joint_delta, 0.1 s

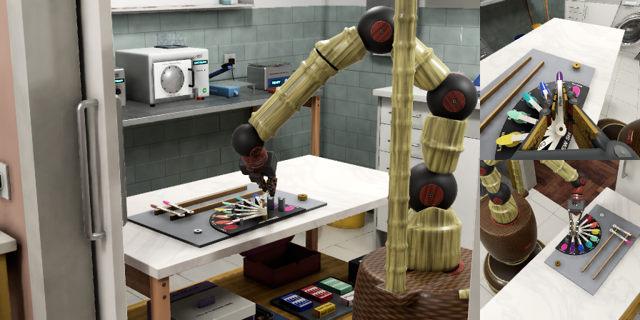R joints -41 -10 47 100 123 -65 131, 491 118 89, 45 -62 -64, -82 -58 0, 10. Torso joints 32. Camera -992 1401 648, 76 -61 -24, -63 -78 -1

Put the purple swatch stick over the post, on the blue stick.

R500503503500498504505496
